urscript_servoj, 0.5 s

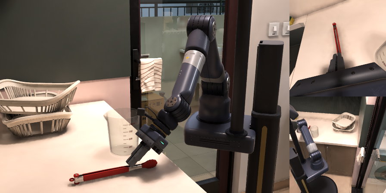R joints -86 49 79 -70 30 -85, 216 625 38, 51 53 -68, 73 -68 0, 3. Torso joints 521. Camera -166 1475 520, 35 -89 -28, -93 -36 -1
servoj([-1.4982, 0.8574, 1.3783, -1.2181, 0.5255, -1.4779])
rq_move(249)
set_torso([0.521])

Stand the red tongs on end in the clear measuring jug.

servoj([-1.4880, 0.8345, 1.3843, -1.1332, 0.5056, -1.5634])
rq_move(156)
set_torso([0.520])
